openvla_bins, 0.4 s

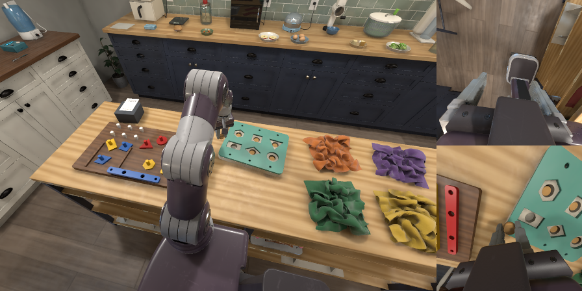R 15 -52 854, -2 57 82, 96 -22 18, 25. L -416 529 301, 0 62 78, 21 -76 61, 94. Base. Head -78 51. Camera 752, 0 -62 -78

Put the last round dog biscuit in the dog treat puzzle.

172 144 149 128 146 150 60 128 128 128 128 128 128 255 128 128 128 128 128
